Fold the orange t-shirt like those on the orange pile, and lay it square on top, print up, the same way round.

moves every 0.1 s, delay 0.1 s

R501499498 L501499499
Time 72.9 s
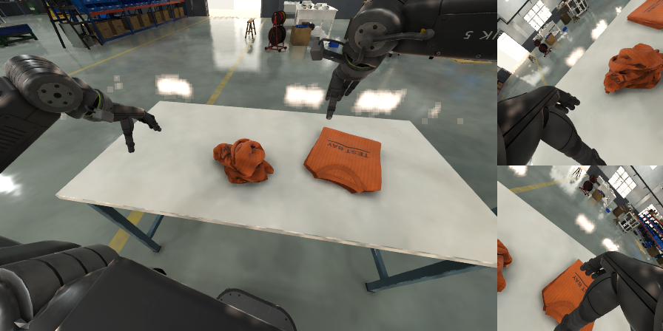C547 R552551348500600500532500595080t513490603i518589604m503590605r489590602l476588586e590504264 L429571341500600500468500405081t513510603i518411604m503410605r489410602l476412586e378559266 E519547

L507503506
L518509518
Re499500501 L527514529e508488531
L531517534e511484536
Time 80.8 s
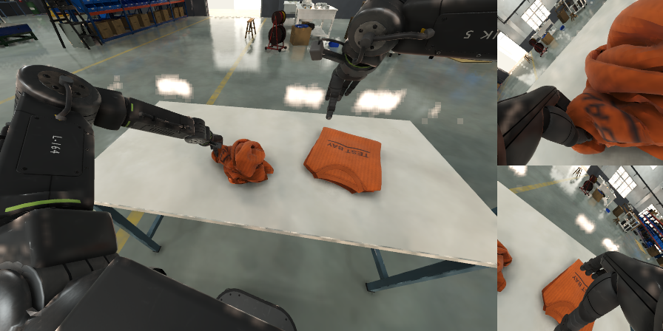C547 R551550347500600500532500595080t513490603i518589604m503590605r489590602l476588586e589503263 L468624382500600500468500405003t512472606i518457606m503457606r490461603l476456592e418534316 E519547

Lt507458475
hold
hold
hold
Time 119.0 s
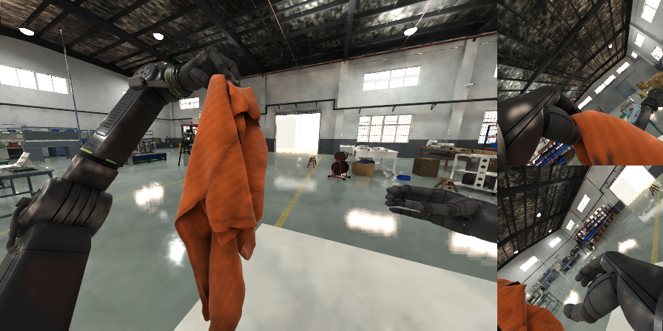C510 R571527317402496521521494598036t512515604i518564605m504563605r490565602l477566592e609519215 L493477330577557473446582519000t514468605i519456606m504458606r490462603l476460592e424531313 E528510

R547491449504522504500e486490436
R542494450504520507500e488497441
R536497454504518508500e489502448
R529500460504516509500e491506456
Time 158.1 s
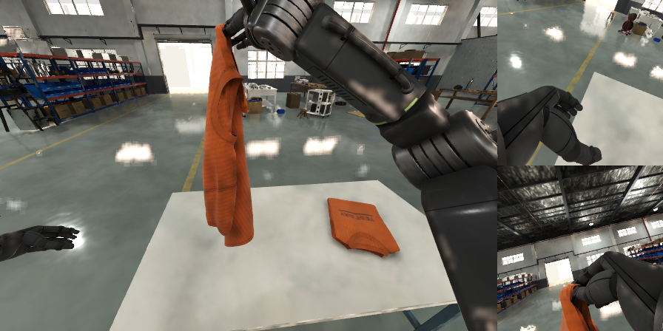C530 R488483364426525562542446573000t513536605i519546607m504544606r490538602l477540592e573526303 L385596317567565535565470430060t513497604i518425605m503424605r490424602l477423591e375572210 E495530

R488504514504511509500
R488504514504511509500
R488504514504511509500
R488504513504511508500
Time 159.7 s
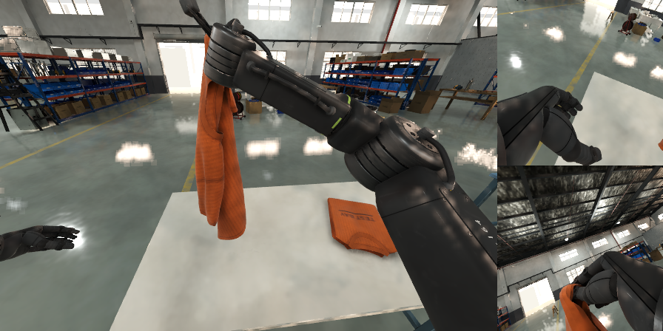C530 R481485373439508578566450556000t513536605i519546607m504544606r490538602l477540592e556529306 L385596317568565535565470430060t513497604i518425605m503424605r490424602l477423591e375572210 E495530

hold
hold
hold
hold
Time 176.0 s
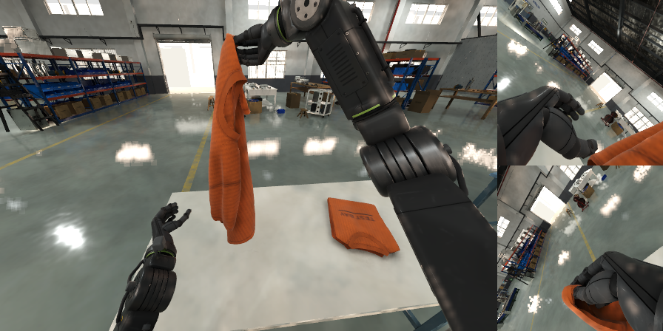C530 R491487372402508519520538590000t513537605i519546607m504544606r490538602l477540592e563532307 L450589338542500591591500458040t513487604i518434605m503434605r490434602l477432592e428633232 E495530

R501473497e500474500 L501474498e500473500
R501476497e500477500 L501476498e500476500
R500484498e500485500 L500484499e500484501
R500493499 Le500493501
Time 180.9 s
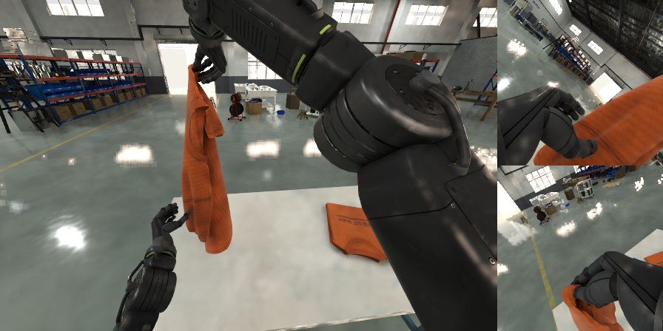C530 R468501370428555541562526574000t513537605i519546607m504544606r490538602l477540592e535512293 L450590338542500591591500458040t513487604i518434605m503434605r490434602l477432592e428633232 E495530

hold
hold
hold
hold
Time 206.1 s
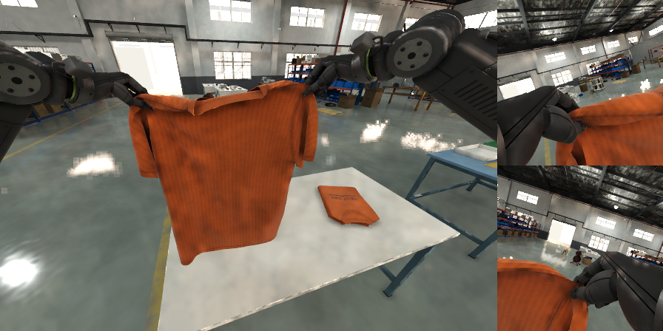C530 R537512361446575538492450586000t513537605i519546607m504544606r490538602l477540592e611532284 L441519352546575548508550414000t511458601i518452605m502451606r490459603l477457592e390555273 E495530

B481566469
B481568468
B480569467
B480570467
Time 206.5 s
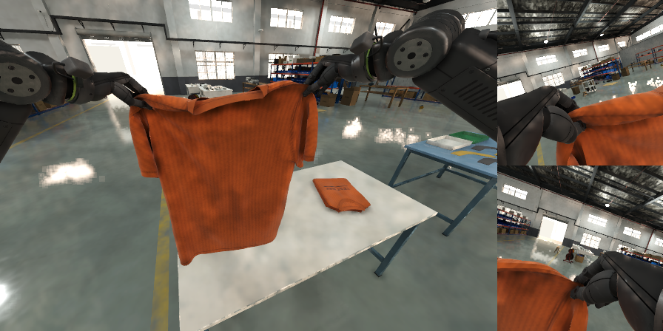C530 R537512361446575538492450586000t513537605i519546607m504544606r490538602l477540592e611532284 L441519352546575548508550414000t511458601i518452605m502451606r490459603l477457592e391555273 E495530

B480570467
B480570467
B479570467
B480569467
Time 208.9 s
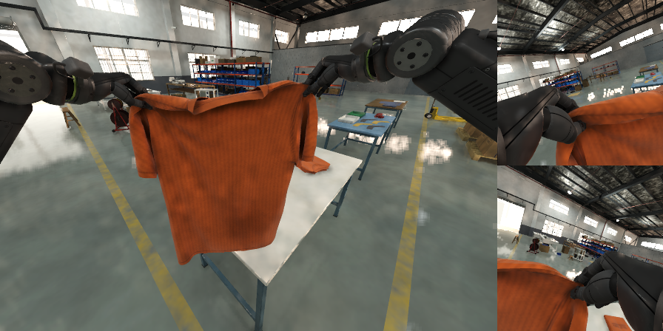C530 R537512361446575538492450586000t513537605i519546607m504545606r490538602l477540592e610532282 L441519352546575548508550414000t511458601i518452605m502451606r490459603l477457592e389555273 E495530

hold
hold
hold
hold
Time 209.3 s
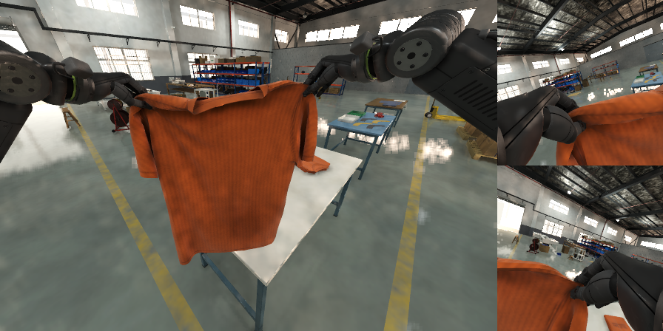C530 R537512361446575538492450586000t513537605i519546607m504545606r490538602l477540592e609532281 L441520352546575548508550414000t511458601i518452605m502451606r490459603l477457592e388554272 E495530

hold
hold
hold
hold
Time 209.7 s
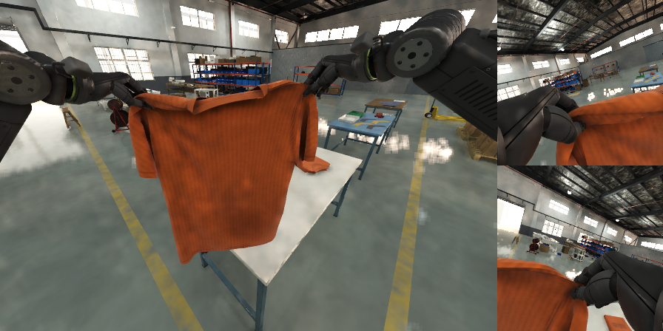C530 R537512361446575538492450586000t513537605i519546607m504545606r490538602l477540592e609532281 L441519352546575548508550414000t511458601i518452605m502451606r490459603l477457592e388554273 E495530

hold
hold
hold
hold
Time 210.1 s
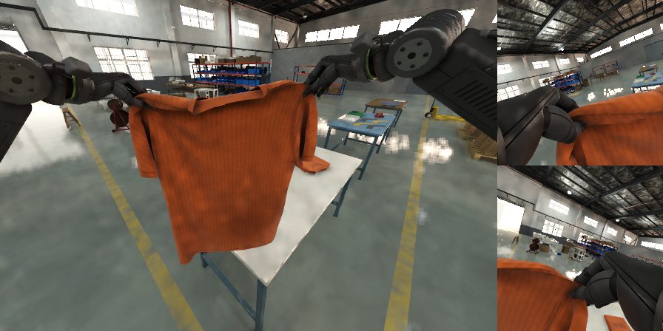C530 R537512361446575538492450586000t513537605i519546607m504545606r490538602l477540592e609532281 L441519352546575548508550414000t511458601i518452605m502451606r490459603l477457592e388554273 E495530

hold
hold
hold
hold
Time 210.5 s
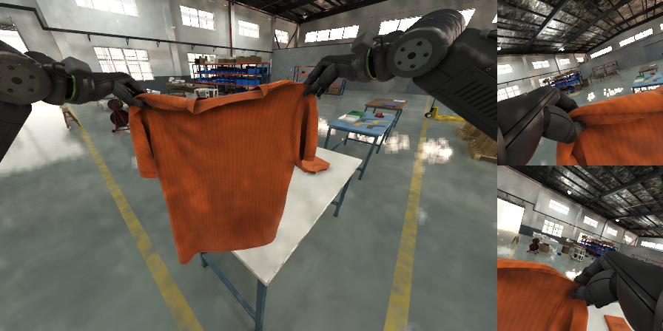C530 R537512361446575538492450586000t513537605i519546607m504545606r490538602l477540592e609532281 L441519352546575548508550414000t511458601i518452605m502451606r490459603l477457592e388554273 E495530

hold
hold
hold
hold
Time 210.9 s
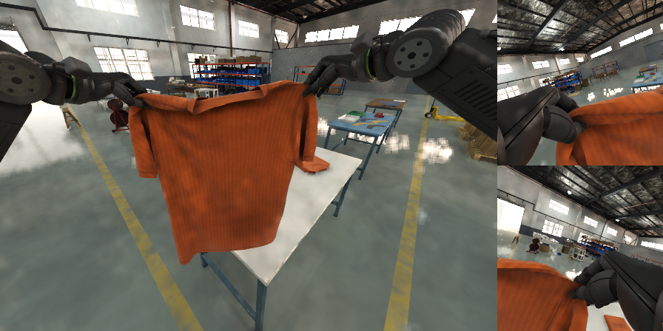C530 R537512361446575538492450586000t513537605i519546607m504545606r490538602l477540592e609532281 L441519352546575548508550414000t511458601i518452605m502451606r490459603l477457592e388554273 E495530

hold
hold
hold
hold
hold
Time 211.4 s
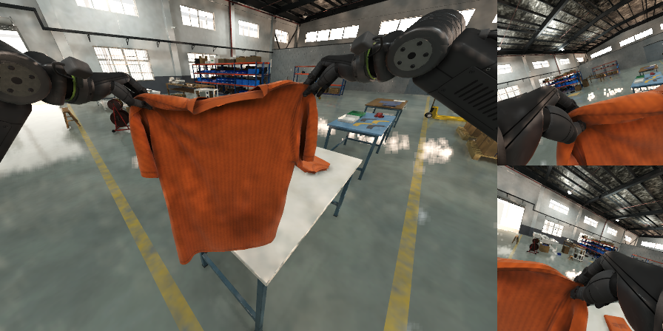C530 R537512361446575538492450586000t513537605i519546607m504545606r490538602l477540592e609532281 L441519352546575548508550414000t511458601i518452605m502451606r490459603l477457592e388554273 E495530

hold
hold
hold
hold
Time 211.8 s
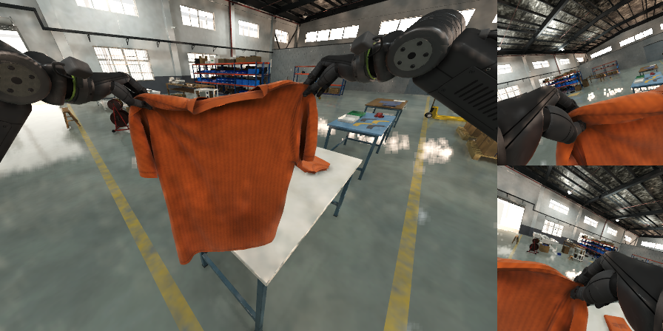C530 R537512361446575538492450586000t513537605i519546607m504545606r490538602l477540592e609532281 L441519352546575548508550414000t511458601i518452605m502451606r490459603l477457592e388554273 E495530

hold
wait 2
R491502490501501500500 L492503507502502500500
R482506483502501500500 L484506515504503501500
R475508477503501500500 L477509521505504501500
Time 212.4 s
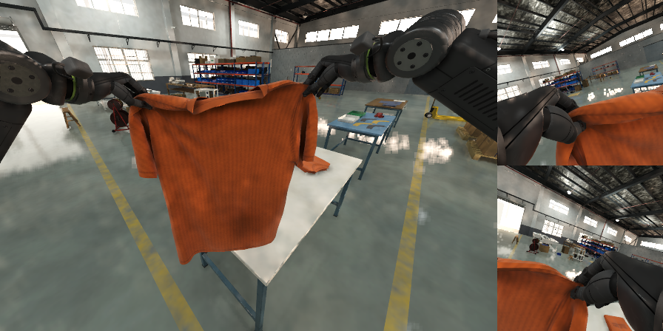C530 R536512361446575539492450586000t513537605i519546607m504545606r490538602l477540592e609532281 L440520353546575548507551414000t511458601i518452605m502451606r490459603l477457592e388555273 E495530

R474509476503501500500 L475509523506504501500
R473509476503502500500 L475510524506505501500i499521490
R473510477503502501500 L477510524506505501500
R473511478 L480511525505504501500
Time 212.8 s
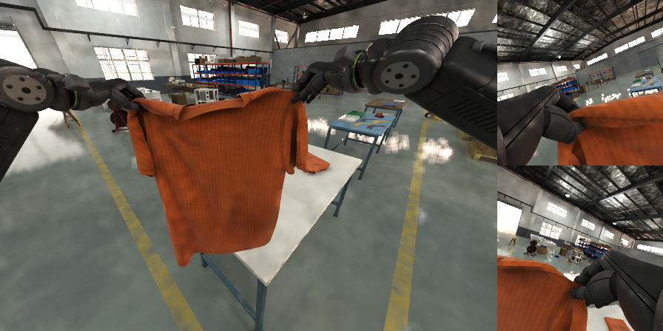C530 R527515353447573543494447584000t513537605i519546607m504545606r490538602l477540592e610532280 L432523362548572550502556417000t511458601i518452605m502451606r490459603l477457592e389559273 E495530

R472512479502500502500 L482512526505503501500
R471513480502500502500e492495507 L484512527505503501500
R470514480502500503500 L484513528505503501500
R471514481 L486515527505503501500
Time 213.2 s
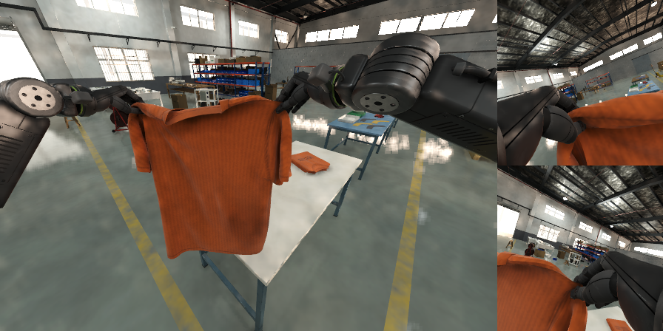C530 R517520346446571545496444583000t513537605i519546607m504545606r490538602l477540592e608531282 L425527371550570552497561421000t511458601i517452605m502451606r490459603l477457592e391561276 E495530

R472516482501500502500 L487516526505503501500
R474517484501499502500 L490517524504502501500
R476519486501499502500 L493519522503502501500
R479521488 L497522520502501501500
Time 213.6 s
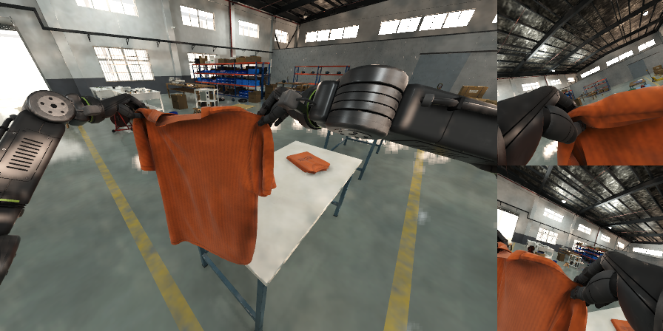C530 R507526340445569547498443582000t513537605i519546607m504545606r490538602l477540592e604530286 L420533381551568553493565424000t511458601i517452605m502451606r490459603l477457592e396563281 E495530

R480523490501500502500e486503513 L498523518502501501500
R481524490e487504513 L499523518501501502500
R481524490e485505514 L498523517501502502500
R482525491501500501500e487506514 L498524516
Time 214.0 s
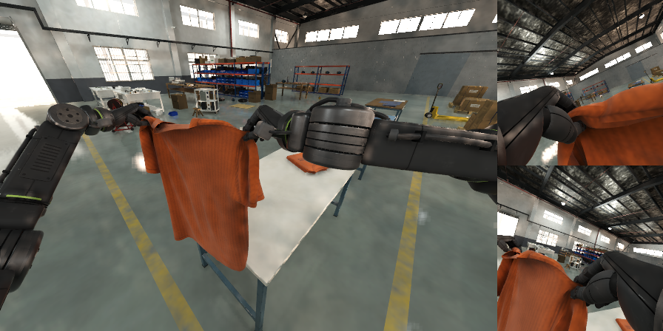C530 R499534337443567547499442581000t513537605i519546607m504545606r490538602l477540592e599531290 L419541389551567553490566426000t511458601i517452605m502451606r490459603l477457592e400565284 E495530

R484527492 L499526514501501501500
R488529494500499501500 L500528511500500501500
R491530494 L500530508499500501500
R495532496499499500500 L501532505498499502500
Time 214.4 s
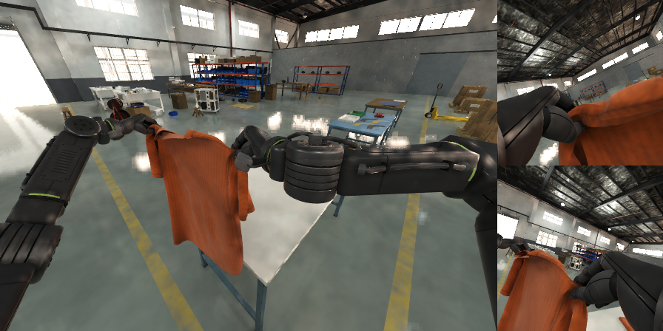C530 R493543335443567548499441581000t513537605i519546607m504545606r490538602l477540592e594533295 L418551395552568553488567426000t511458601i517452605m502451606r490459603l477457592e405566288 E495530

R497534497498499500500 L502534503498499502500
R498535498e498520508 L502535502498499502500
R498535498498499500500e498519507 L502535501498499501500
R498535497e497518506 L501534501498499501500
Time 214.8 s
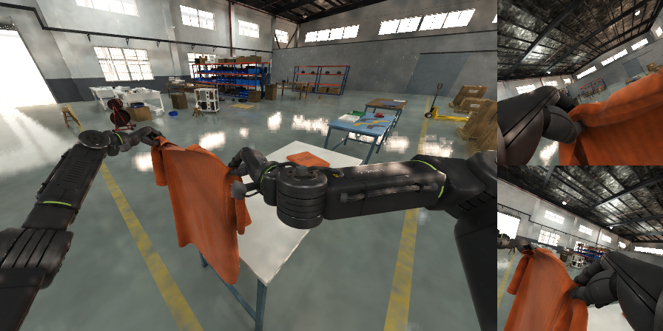C530 R491555334442567546498443582000t513537605i519546607m504545606r490538602l477540592e593540298 L418563397550570551487564425000t511458601i517452605m502451606r490459603l477457592e407570288 E495530

R498536497498499500500e497520506 L501535501498499502500
R498536498e497522506 L501535501498499502500
R498535498498499500500e497523506 L502534501498499502500
R498535498e498521505 L502535501498499502500
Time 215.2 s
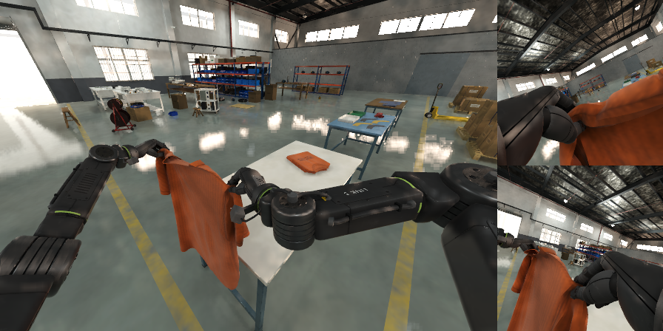C530 R490568334442568544498444583000t513537605i519546607m504545606r490538602l477540592e592547301 L418576398548572550487562423000t511458601i517452605m502451606r490459603l477457592e408575288 E495530

R498535498498499500500 L502534501498500501500
R498535498 L502535501497500501500
R498533498499499500500 L501532501498499501500
R499523498 L502522500
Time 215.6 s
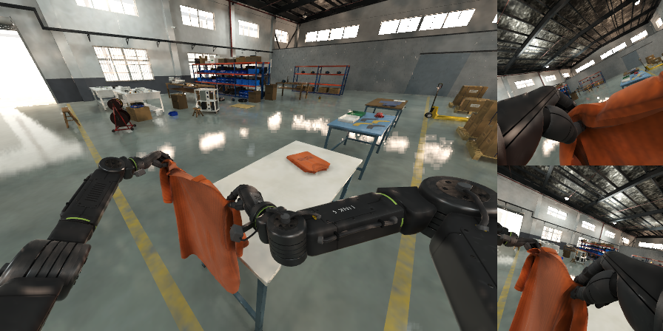C530 R489581334441569542497446584000t513537605i519546607m504545606r490538602l477540592e590554302 L418588399547574548487560421000t511458601i517452605m502451606r490459603l477457592e411579289 E495530

L501510499499499501500
hold
hold
hold
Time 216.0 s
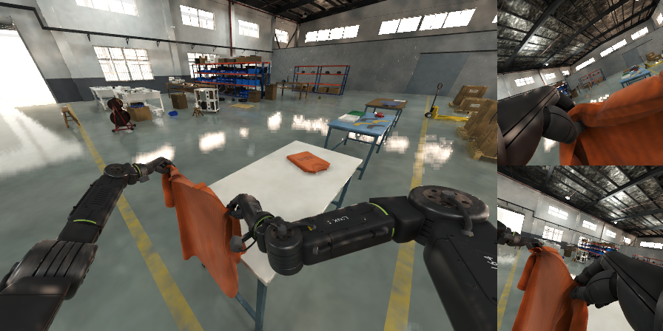C530 R488587333441569541496446584000t513537605i519546607m504545606r490538602l477540592e590559303 L418594400546575548487559420000t511458601i517452605m502451606r490459603l477457592e412580289 E495530

hold
hold
E501501
E511516
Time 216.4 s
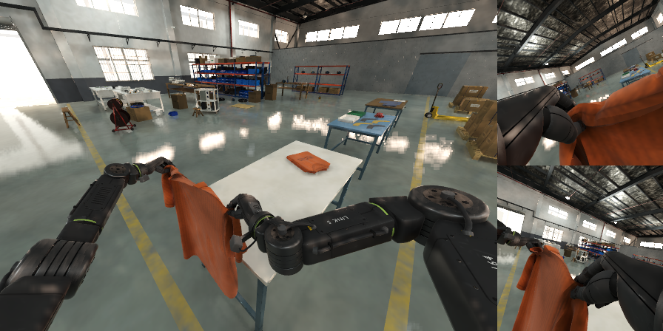C530 R488587334441569541496447584000t513537605i519546607m504545606r490538602l477540592e590559303 L418594400546575547487558420000t511458601i517452605m502451606r490459603l477457592e413580289 E495530

E529541
E546564
E550569
E538552
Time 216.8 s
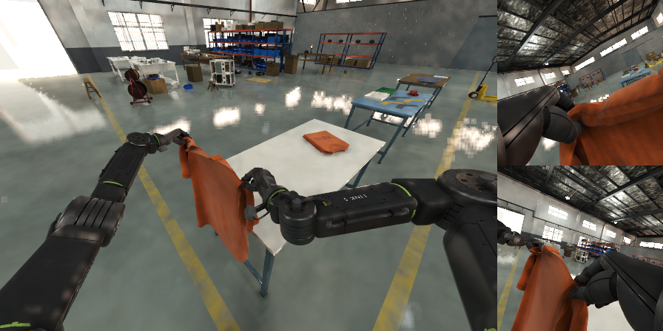C540 R501583336447569548506447584000t513537605i519546607m504545606r490538602l477540592e598555293 L440590410551575541477558422000t511458601i517452605m502451606r490459603l477457592e421576301 E502540

hold
hold
hold
hold
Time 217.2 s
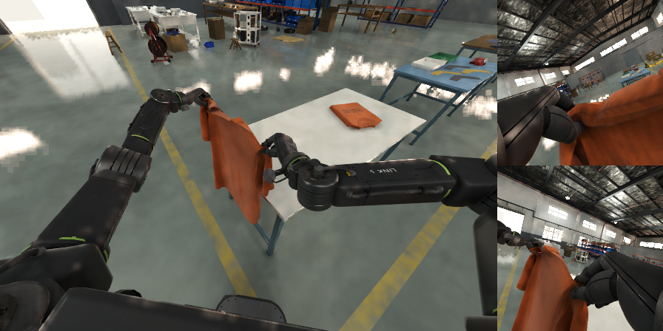C547 R512580337452569553515447583000t513537605i519546607m504545606r490538602l477540592e604552284 L459587417555575536470558425000t511458601i517452605m502451606r490459603l477457592e429573311 E508548

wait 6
R501501498 L501501496
R501505498e500503500 L501505496e501502501
R501512498e500510500 L501511497e502508502
R500519498e500517500 L500518497e503515502
R500525498e500524500 L500524498e504519502
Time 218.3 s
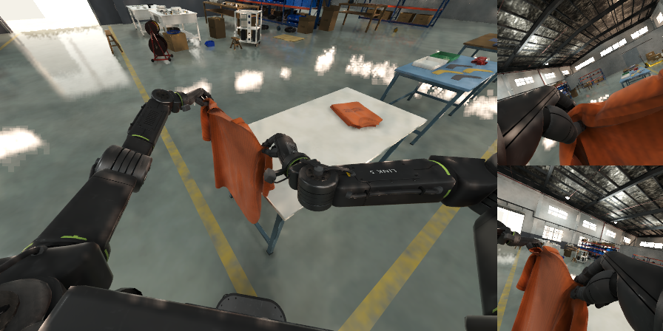C548 R513581337452569553515447583000t513537605i519546607m504545606r490538602l477540592e604552284 L459588417555575536470559425000t511458601i517452605m502451606r490459603l477457592e429573311 E508548

R500527498e500527500 L500527498e504522502
R501527498e501528500 L500527498e504523502
R501527498e501528499 L501526497e504524502
R501524498e501525499 L501523496e503523502
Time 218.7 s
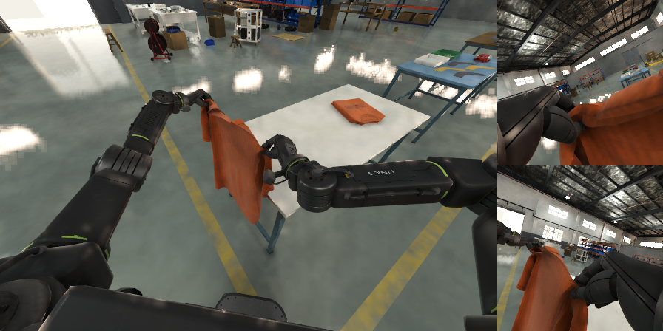C548 R512582337452569553515447583000t513537605i519546607m504545606r490538602l477540592e604553284 L459589417555575536470558425000t511458601i517452605m502451606r490459603l477457592e429573311 E508548

R501522498e500523500 L501522496e503521501
R501519498e500521500 L501519497e503519502
R500521498e500523500 L500521497e503519502
R500520498e500522500 L500519497e503519502
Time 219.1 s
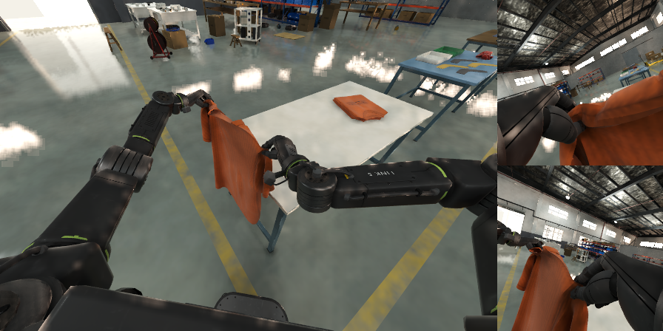C548 R513582337452569553515446583000t513537605i519546607m504545606r490538602l477540592e604553284 L459590417555575536470558425000t511458601i517452605m502451606r490459603l477457592e429573311 E508548

R500521498e500521500 L500520497e503519502
R501520498e501521499 L501519498e503519502
R501522498e501523499 L501522497e503521502
R501522498e501523499 L501521497e503520502
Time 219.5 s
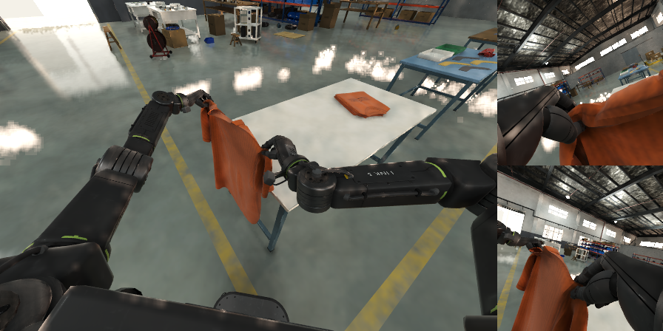C548 R512582337452569553515446583000t513537605i519546607m504545606r490538602l477540592e604553284 L459590417555575536470558425000t511458601i517452605m502451606r490459603l477457592e429573311 E508548

R501519498e500521500 L500519497e503518502
R500519498e500520500 L500518498e503518502
R500522498e500523500 L500521497e503521502
R500522498e500523500 L501521497e503521502
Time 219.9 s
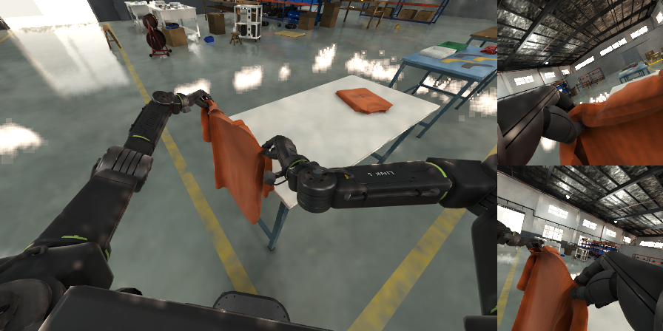C548 R512582337452569553515446583000t513537605i519546607m504545606r490538602l477540592e604553284 L459590417555575536470558425000t511458601i517452605m502451606r490459603l477457592e429573311 E508548

R501521499e501522499 L501520497e503519502
R501518499e501520499 L501518498e502517502
R501518498e501520499 L500517497e501519502
R501515498e501518499 L500514497e501519502
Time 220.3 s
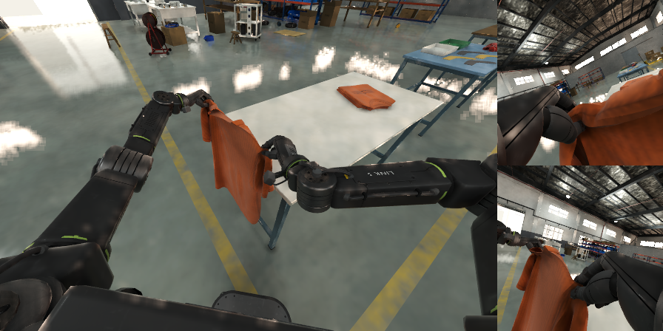C548 R512582337452569553515447583000t513537605i519546607m504545606r490538602l477540592e604553284 L459590417555575536470558425000t511458601i517452605m502451606r490459603l477457592e429573311 E508548

R500510498e501512500 L500509497e501513502
Le501505503
hold
R501499498
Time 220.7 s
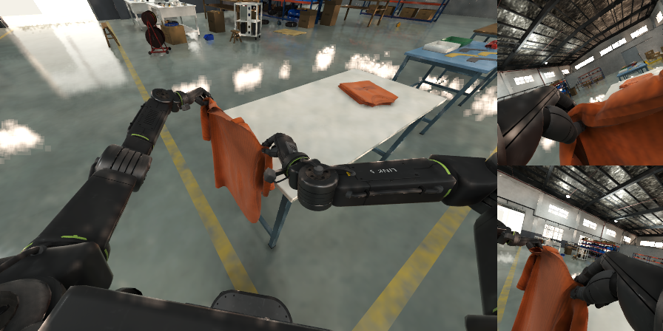C548 R512580337452569553515447583000t513537605i519546607m504545606r490538602l477540592e604552284 L459588417555575536470558425000t511458601i517452605m502451606r490459603l477457592e428572311 E508548

hold
hold
hold
hold
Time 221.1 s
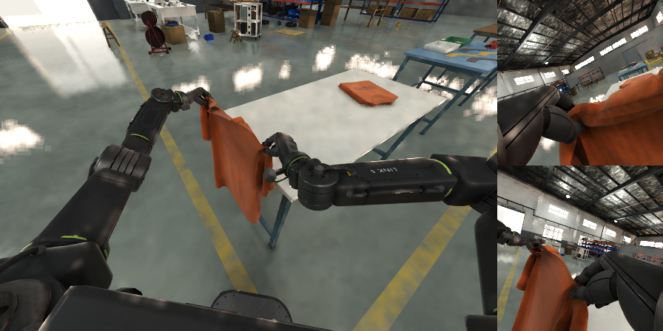C548 R512580337452569553515446583000t513537605i519546607m504545606r490538602l477540592e604551284 L459587417555575536470558425000t511458601i517452605m502451606r490459603l477457592e428572311 E508548

hold
B503497500
B508490500
B515482500
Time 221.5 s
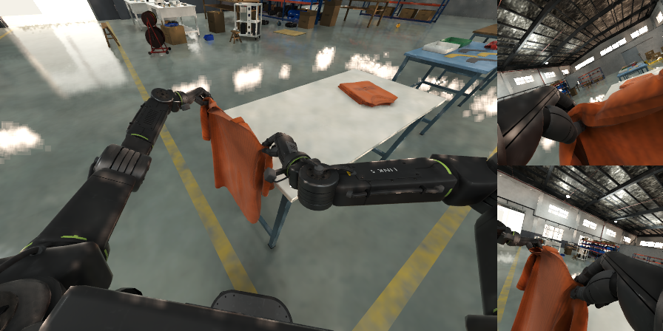C547 R513580337452569554515446583000t513537605i519546607m504545606r490538602l477540592e605551285 L459587417556575536470559425000t511458601i517452605m502451606r490459603l477457592e429573311 E508548

R505500500499500501500 L505500500 B521474500
B528467500
B533460501
B537455501
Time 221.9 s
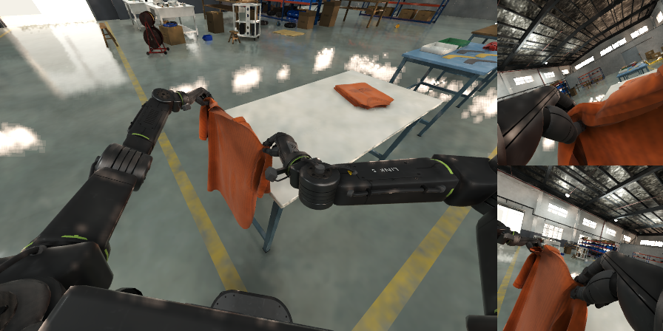C547 R513580337452570553515447584000t513537605i519546607m504545606r490538602l477540592e603551283 L460588417555575536470559425000t511458601i517452605m502451606r490459603l477457592e427572310 E508548

B540452501
R501499498 B542449500
B543447500
B544447500
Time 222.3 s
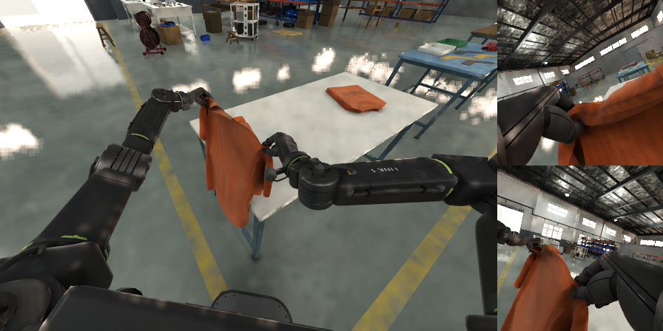C548 R513580337452570553515447584000t513537605i519546607m504545606r490538602l477540592e602551282 L459588417555575536470558425000t511458601i517452605m502451606r490459603l477457592e426572309 E508548

B543449501
B540452501
B536456500
B532461500
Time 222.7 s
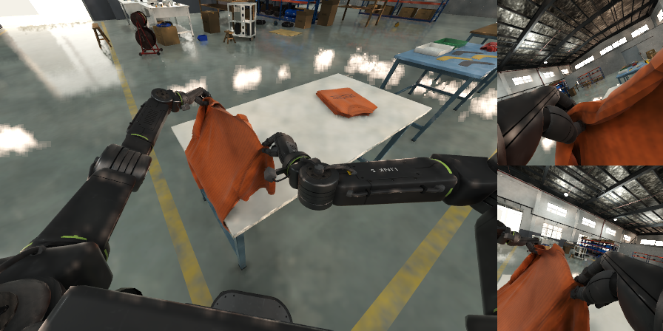C548 R512580337451570553515447584000t513537605i519546607m504545606r490538602l477540592e601551282 L459588417555575536469558425000t511458601i517452605m502451606r490459603l477457592e425572309 E508548

B527467500
B522474500
B515482500
B508490500
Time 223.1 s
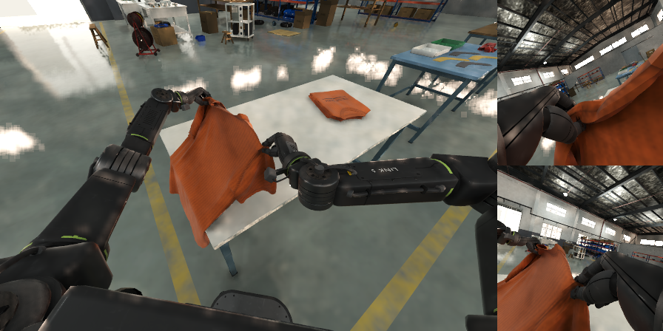C548 R512580336451570553515447584000t513537605i519546607m504545606r490538602l477540592e602551283 L459588417555575536469558425000t511458601i517452605m502451606r490459603l477457592e426573309 E508548

hold
hold
R498499498
hold
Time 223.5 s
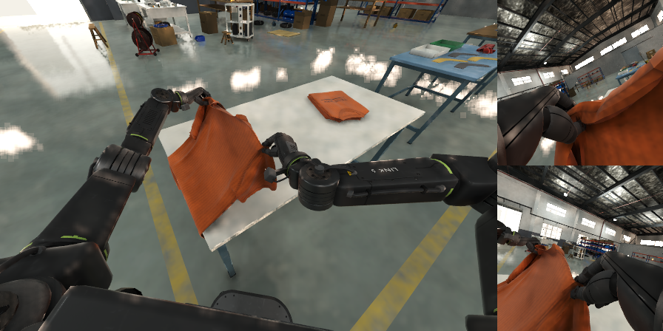C548 R513580337452570553515447583000t513537605i519546607m504545606r490538602l477540592e605551285 L459587417555575536470559425000t511458601i517452605m502451606r490459603l477457592e428573311 E508548

hold
hold
hold
hold
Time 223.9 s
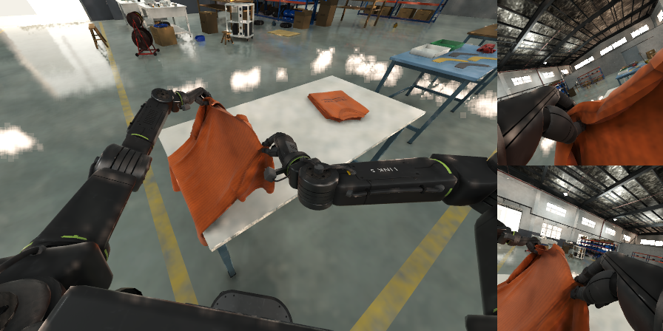C548 R512580337451570553515447584000t513537605i519546607m504545606r490538602l477540592e604551284 L459588417555575536470558425000t511458601i517452605m502451606r490459603l477457592e428572311 E508548

hold
hold
hold
hold
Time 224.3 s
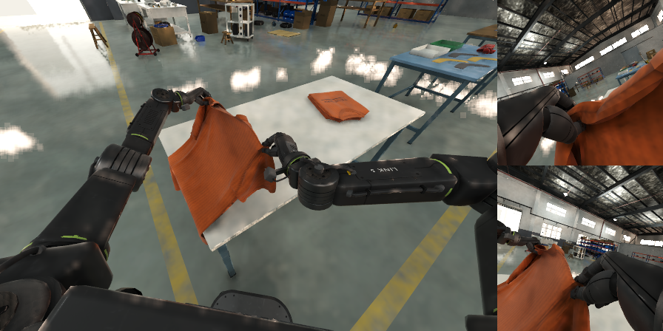C548 R512580337452570553515447584000t513537605i519546607m504545606r490538602l477540592e604551284 L459588417555575536470558425000t511458601i517452605m502451606r490459603l477457592e428572311 E508548

hold
E504500
E524500
E555500
